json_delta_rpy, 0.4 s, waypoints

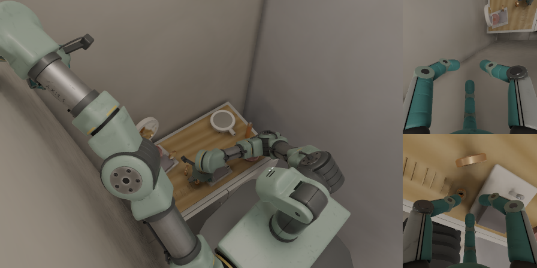R 413 -96 73, 20 -3 -98, -20 -98 -1, 35, tips 0 -25 146, 22 13 146, -22 13 146. L 584 154 772, 41 -20 -89, -89 -30 -34, 40, tips 0 28 147, 24 -14 146, -24 -14 147. Base. Camera 36 236 1265, 38 -35 -86, -69 -72 -2

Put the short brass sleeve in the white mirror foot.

{"right": {"position": {"x": 5.3, "y": 17.7, "z": -19.9}, "rotation": {"roll": 1.5, "pitch": 11.4, "yaw": -0.5}, "grip": 0.22, "thumb": {"thumb_x": 0.0, "thumb_y": 1.5, "thumb_z": 0.4}, "index": {"index_x": -1.2, "index_y": -0.6, "index_z": 0.4}, "middle": {"middle_x": 2.5, "middle_y": -1.5, "middle_z": -0.4}}, "left": {"position": {"x": 0.2, "y": 0.0, "z": 0.0}, "index": {"index_x": 0.3, "index_y": -0.1, "index_z": 0.1}, "middle": {"middle_x": -0.3, "middle_y": 0.0, "middle_z": -0.4}}, "base": {"forward": -0.1, "left": -0.1, "turn_left": 0.0}}
